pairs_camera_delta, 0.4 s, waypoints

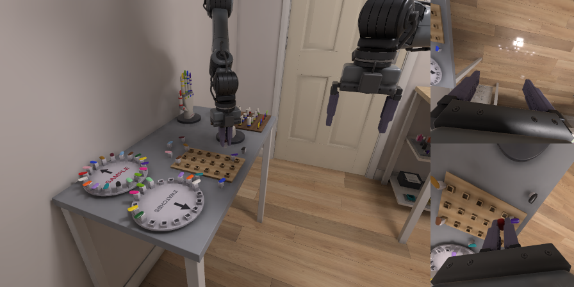R 36 -7 847, 2 88 47, 97 -14 22, 13. L 312 -47 527, 2 88 47, 92 17 -36, 94. Base. Camera 477, -2 -88 -47

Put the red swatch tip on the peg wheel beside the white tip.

R: position x=-35 y=+43 z=-76 rotation rx=+0.8 ry=+33.4 rz=+18.2 grip=-13 | L: position x=+0 y=+0 z=+0 | base forward=+0 left=+0 turn_left=+0.0
